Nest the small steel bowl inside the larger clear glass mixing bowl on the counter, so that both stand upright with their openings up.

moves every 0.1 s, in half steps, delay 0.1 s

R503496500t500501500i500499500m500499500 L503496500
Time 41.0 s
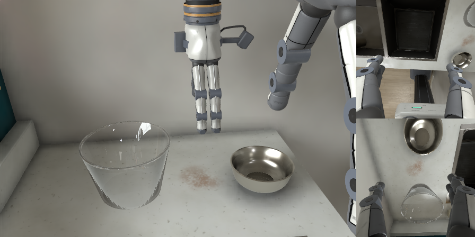C527 R510559379499600500508500400126t500425646i512574647m488574647e535504381 L524529300500600500492500600126t500575645i512426647m488426647e548477300

R509500498497510500500t500509500i500491500m500491500
R518504493493524501500t500512500i500488500m500488500 L503498500
R524508491490532501500t500511500i500489500m500489500
R525508489490536501500t500508499i500490499m500490499
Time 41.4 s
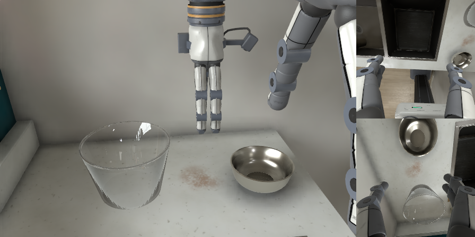C527 R513560377499600495493495400109t500436646i512562647m488562647e538505383 L525529300500600500492500600126t500575645i512426647m488426647e548477300

R525510489491536502500t500507500i500489500m500489500
R527510488491536502500t500506500i500489500m500489500
R528510490490536503500t500506500i500488500m500488500
R528512490490536503500t500507500i500489500m500489500
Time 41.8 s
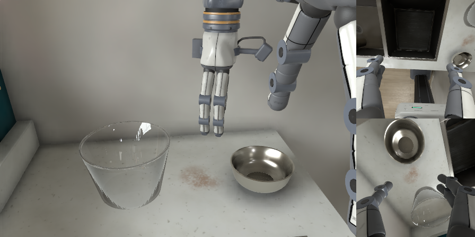C527 R518563375495599489466488407089t500444646i512550647m488550647e545508384 L524530300500600500492500600126t500575645i512426647m488426647e548478300

R528512490491534505500t500508500i500496500m500496500
R527514488491534505500t500508500i500496500m500496500
R527514488491536505500t500508500
R524514491492536506500t500502500i500494500m500494500
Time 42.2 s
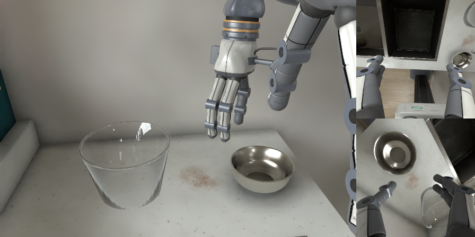C527 R523567372489598484443480420074t500453646i512544647m488544647e555512384 L524530300500600500492500600126t500575645i512426647m488426647e548478300

R522516492494534508500i500499500m500499500
R522516492494534508500
R519516492494536508500t500509499i500494499m500494499
R516516494494536508500t500503500i500501500m500501500
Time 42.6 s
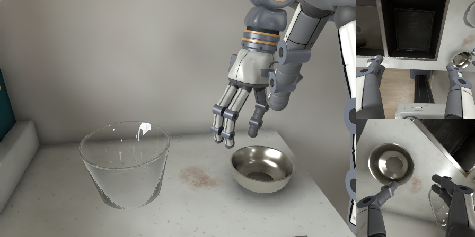C527 R527571370479596483426473439070t500454646i512541647m488541647e565516383 L524530300500600500492500600126t500575645i512426647m488426647e548478300

R512518495494536508500t500505500i500497500m500497500
R510518497495534509500t500498500i500504500m500504500
R506512498496526508500t500499500
R504504499
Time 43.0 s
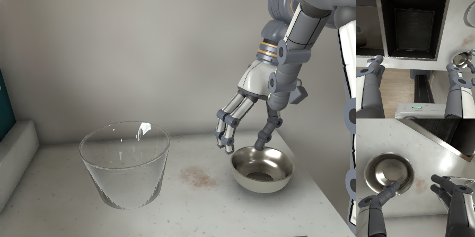C527 R529575370469594486415466460067t500457646i512541647m488541647e572521382 L524530300500600500492500600126t500575645i512426647m488426647e548478300

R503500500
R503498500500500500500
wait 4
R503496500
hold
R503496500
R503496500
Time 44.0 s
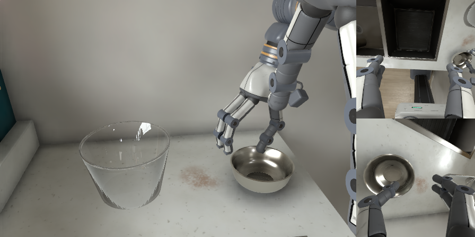C527 R529575370469594486415466461068t500457646i512542646m488542646e572521381 L524530300500600500492500600126t500575645i512426647m488426647e548478300

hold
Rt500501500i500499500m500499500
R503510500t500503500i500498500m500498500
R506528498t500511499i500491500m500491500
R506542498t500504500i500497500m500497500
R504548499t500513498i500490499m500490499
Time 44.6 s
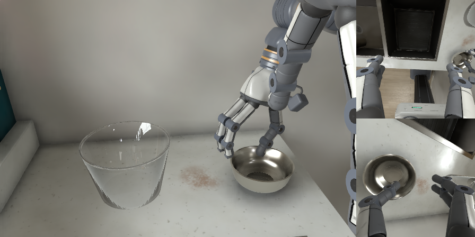C527 R529579369469594486415466461059t500463645i512538646m488538646e573525381 L524530300500600500492500600126t500575645i512426647m488426647e548478300

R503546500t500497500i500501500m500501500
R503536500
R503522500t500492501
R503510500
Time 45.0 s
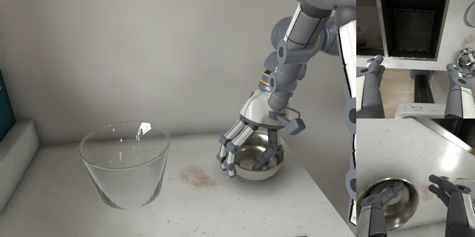C527 R530589369469594486415466461057t500463645i512537646m488537646e573532381 L524529300500600500492500600126t500575645i512426647m488426647e548478300

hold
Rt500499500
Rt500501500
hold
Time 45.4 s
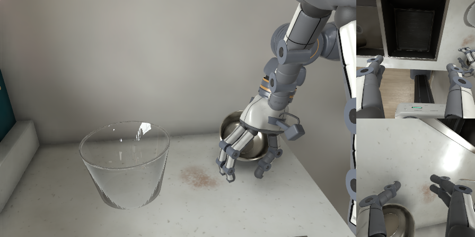C527 R530589369469594486415466461061t500460646i512538646m488538646e573533381 L524530300500600500492500600126t500575645i512426647m488426647e548478300

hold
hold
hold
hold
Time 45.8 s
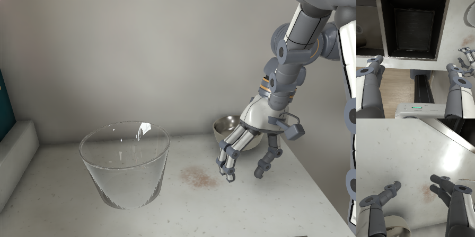C527 R530589369469594486415466461060t500461646i512538646m488538646e573533381 L524530300500600500492500600126t500575645i512426647m488426647e548478300

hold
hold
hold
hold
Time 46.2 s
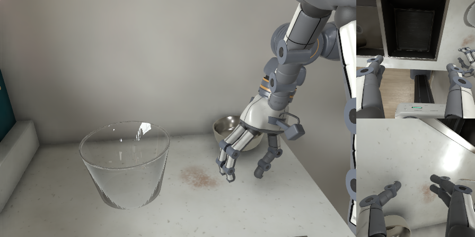C527 R530589369469594486415466461060t500461646i512538646m488538646e573533381 L524530300500600500492500600126t500575645i512426647m488426647e548478300

hold
hold
R501474504500504500500
R500450513500510500500
R497440531500514500500
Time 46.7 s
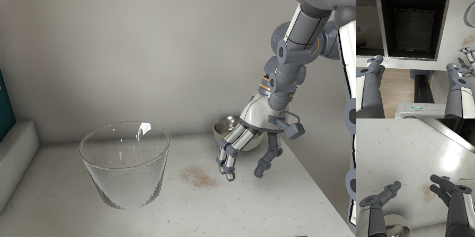C527 R529586370469594487414466463060t500461646i512538646m488538646e573529382 L524530300500600500492500600126t500575645i512426647m488426647e548478300

R496442548500514500500
R495454556500514500500
R495468556500512500500
R495478556500510500500
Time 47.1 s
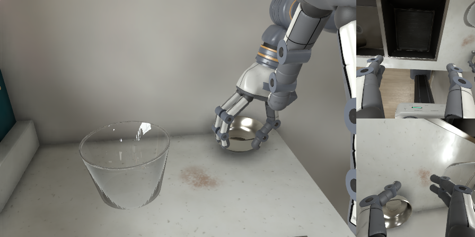C527 R528576380468594490410466472060t500461646i512538646m488538646e573521389 L524530300500600500492500600126t500575645i512426647m488426647e548478300

R495484556500510500500
R495488556501510502500
R495492556501512502500
R495496556500512500500
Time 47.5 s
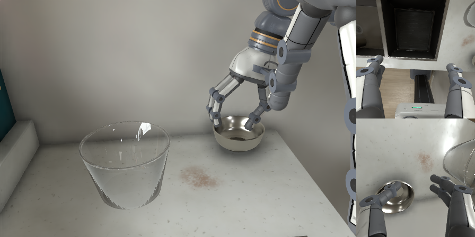C527 R526573393467594492409466479060t500461646i512538646m488538646e572519398 L524530300500600500492500600126t500575645i512426647m488426647e548478300

R495498556500512500500
R495502554500516500500
R496506545501518502500
R499504524501512502500
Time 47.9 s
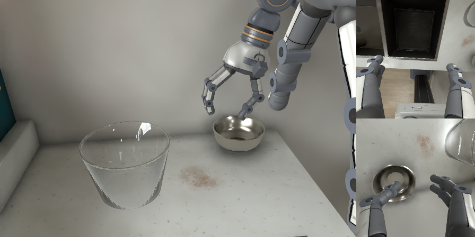C527 R525573405466594496407466489060t500461646i512538646m488538646e570520405 L524529300500600500492500600126t500575645i512426647m488426647e548478300

R502502509
R503498500502502499500
hold
R502498499500500500500
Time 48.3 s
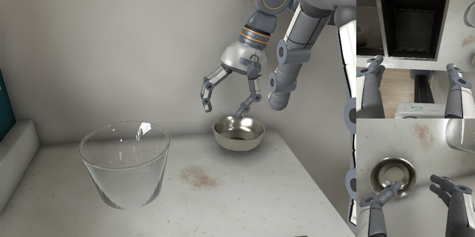C527 R525574407466594498406466493060t500461646i512538646m488538646e570520405 L524529300500600500492500600126t500575645i512426647m488426647e548478300

hold
R501500502
R499516506
R498534507
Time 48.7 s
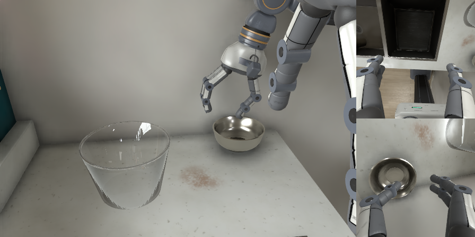C527 R524575407466594498406466493060t500461646i512538646m488538646e570522406 L524529300500600500492500600126t500575645i512426647m488426647e548478300

R498546507
R500552503
R501546502
R503534500
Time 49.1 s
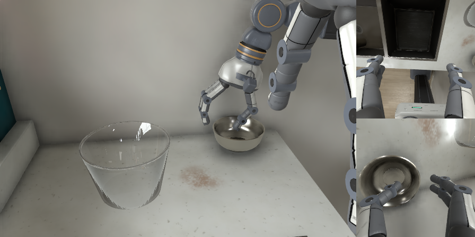C527 R524586408466594498406466493060t500461646i512538646m488538646e569530407 L524530300500600500492500600126t500575645i512426647m488426647e548478300

R503518500
hold
R502498499
hold
